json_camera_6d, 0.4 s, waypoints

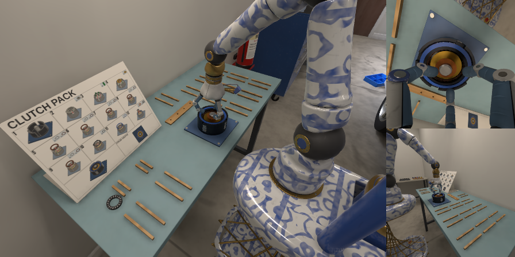R 73 -64 816, 0 72 70, -59 56 -58, 51, tips 0 -34 135, 29 16 134, -29 16 135. Base. Camera 604, 0 -72 -69
{"arm": {"position": [0.073, -0.064, 0.816], "rotation": [0.810, 0.408, -0.421, -0.586, 0.563, -0.583], "gripper": 0.051, "thumb": [0.000, -0.034, 0.135], "index": [0.029, 0.016, 0.134], "middle": [-0.029, 0.016, 0.135]}, "base": [0.000, 0.000, 0.000]}

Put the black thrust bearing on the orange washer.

{"arm": {"position": [-0.023, -0.015, 0.724], "rotation": [0.658, 0.518, -0.547, -0.753, 0.452, -0.478], "gripper": 0.051, "thumb": [0.000, -0.034, 0.135], "index": [0.029, 0.016, 0.135], "middle": [-0.029, 0.017, 0.135]}, "base": [0.000, 0.000, 0.000]}
